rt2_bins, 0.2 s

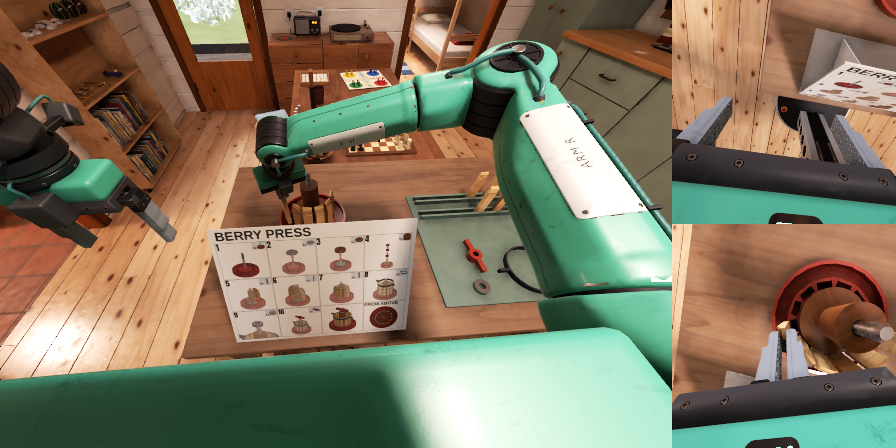R 585 107 183, 32 13 -94, 39 -92 0, 7. L 350 298 336, 0 0 -100, 1 -100 0, 110. Base. Camera 130 -4 617, 61 -5 -79, -8 -100 0

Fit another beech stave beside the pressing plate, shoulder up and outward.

0 129 126 126 128 128 128 255 128 128 128 128 128 128 0 128 128 128
